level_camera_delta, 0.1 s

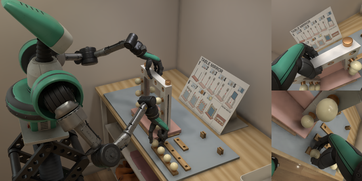R 73 966 1210, -26 91 -33, 88 36 31, 26, tips 15 26 124, 23 67 125, 6 67 125, -9 40 61, -21 40 55. L 81 725 1437, 8 98 -18, -91 0 -42, 30, tips 15 -27 124, 21 -72 126, 4 -73 126, -13 -74 122, -28 -73 109. Base. Camera 1026, -1 49 87, 100 2 0

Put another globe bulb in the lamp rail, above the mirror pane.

R499477503502500496485t502522494i498488497m500488496r500500498l500500499 L501500500500500500485t503470488i499516496m500508498r500501499l500501500 B500500500
